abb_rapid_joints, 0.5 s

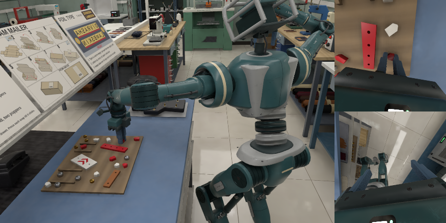R joints 148 67 -107 112 -54 115 -130, 312 -310 321, 0 0 -100, 0 -100 0, 110. L joints 60 111 -79 111 94 -72 40, 252 546 22, -1 0 -100, 64 -77 -1, 17. Torso joints 320. Base. Camera -787 800 646, 82 -38 -43, -44 -90 -5
T_ROB_R: MoveAbsJ [148.3,66.6,-107.1,112.1,-53.6,114.8,-129.6], vmax, fine, tool0;
T_ROB_R: g_MoveTo 110.0;
T_ROB_L: MoveAbsJ [60.4,111.4,-78.5,110.9,94.0,-71.7,39.5], vmax, fine, tool0;
T_ROB_L: g_MoveTo 16.8;
Set_torso [320.3];
Set_base [0.0,0.0,0.0];

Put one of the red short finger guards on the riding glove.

T_ROB_R: MoveAbsJ [148.3,66.6,-107.1,112.1,-53.6,114.8,-129.7], vmax, fine, tool0;
T_ROB_L: MoveAbsJ [60.8,111.8,-76.7,111.3,94.7,-73.7,39.4], vmax, fine, tool0;
T_ROB_L: g_MoveTo 8.7;
Set_base [-0.2,0.1,0.0];
